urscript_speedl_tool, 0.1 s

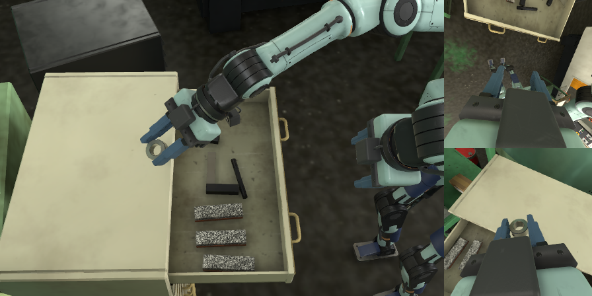R -120 709 491, -74 63 -25, -50 -26 83, 39. L 228 616 403, -11 91 41, -2 -42 91, 58. Camera 880, 0 82 57, 100 0 0

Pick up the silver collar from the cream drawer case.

speedl(in_tool([-0.039, -0.045, -0.077, 0.25, -0.32, -0.50]), a=5) # right
rq_move(177) # right
speedl(in_tool([0.086, -0.024, 0.068, -0.52, 0.08, 0.20]), a=5) # left
rq_move(98) # left
